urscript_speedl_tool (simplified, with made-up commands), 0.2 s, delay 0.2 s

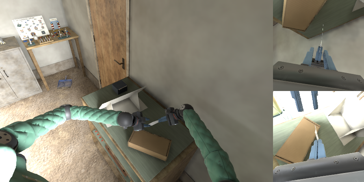R 200 875 654, -64 74 19, -22 -42 88, 0. L 108 842 610, 70 62 37, -12 -40 91, 30. Base. Camera 1135, 3 68 73, 100 -4 0

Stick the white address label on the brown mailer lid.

right: speedl(in_tool([0.011, -0.012, 0.032, 0.21, 0.24, -0.61]), a=5)
right: rq_move(255)
left: speedl(in_tool([0.117, -0.042, 0.020, 0.44, 0.53, 0.23]), a=5)
left: rq_move(185)
set_base([0.000, 0.000, 0.00])
